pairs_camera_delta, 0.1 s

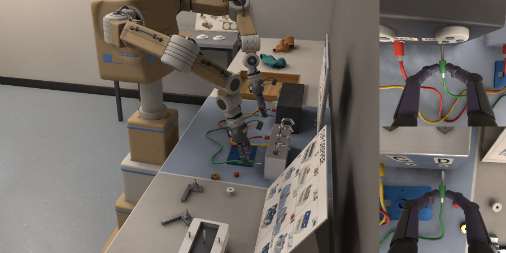R 206 119 1370, 33 87 36, -29 46 -84, 9, tips 0 -14 146, 0 11 146. L 322 -56 1686, 27 95 17, -27 25 -93, 9, tips 0 13 145, 0 -13 146. Base. Camera 1647, -2 -89 -46

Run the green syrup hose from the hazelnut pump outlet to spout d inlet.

R: position x=+8 y=+1 z=-2 rotation rx=+0.0 ry=+0.0 rz=-0.1 grip=-9 thumb thumb_x=+0 thumb_y=+16 thumb_z=-7 index index_x=+0 index_y=-24 index_z=-12 | L: position x=+7 y=+1 z=-2 rotation rx=-0.2 ry=-0.2 rz=-0.5 grip=-9 thumb thumb_x=+0 thumb_y=-16 thumb_z=-7 index index_x=+0 index_y=+24 index_z=-12 | base forward=+0 left=+0 turn_left=+0.0
